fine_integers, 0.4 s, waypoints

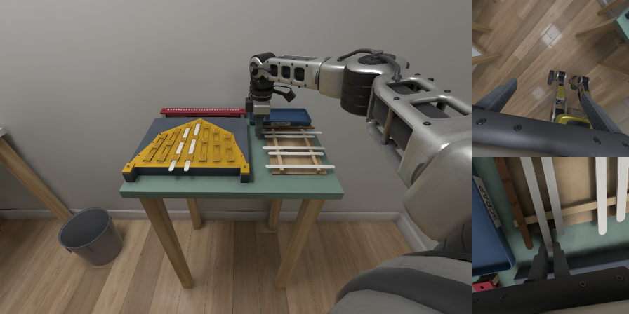R 568 -407 27, 0 0 -100, -85 52 0, 11. L 331 270 321, 0 0 -100, 0 -100 0, 110. Base. Head -31 41. Camera 112 -44 416, 64 -39 -66, -52 -85 0
56783,-40701,2738,15307,-27411,36,1085,33139,27019,32093,31415,8,3,11000,0,0,0,-5453,7164

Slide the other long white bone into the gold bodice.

56783,-40693,4753,15305,-27414,38,0,33161,27003,32086,31415,8,2,11000,0,-1,-3,-5443,7166
